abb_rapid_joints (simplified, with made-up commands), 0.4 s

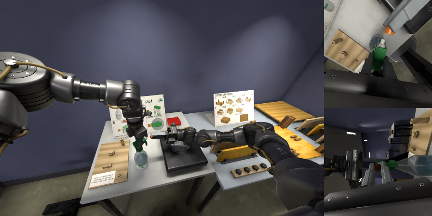R joints 64 42 -103 95 22 35 -32, 526 -64 1037, 10 99 11, 19 9 -98, 17. L joints 112 -1 -114 94 -64 20 -60, 500 14 1044, 0 1 -100, -90 -43 0, 25. Torso joints 793. Base. Camera 136 -20 1505, 79 -18 -58, -23 -97 0
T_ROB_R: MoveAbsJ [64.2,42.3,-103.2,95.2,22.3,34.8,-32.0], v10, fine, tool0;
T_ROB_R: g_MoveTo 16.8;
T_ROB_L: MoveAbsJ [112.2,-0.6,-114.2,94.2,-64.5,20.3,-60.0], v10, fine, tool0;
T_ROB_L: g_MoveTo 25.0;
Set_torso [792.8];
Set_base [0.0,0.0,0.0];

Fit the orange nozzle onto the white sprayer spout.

T_ROB_R: MoveAbsJ [64.4,41.2,-102.8,94.7,22.0,34.1,-31.7], v30, fine, tool0;
T_ROB_R: g_MoveTo 0.0;
T_ROB_L: g_MoveTo 0.0;
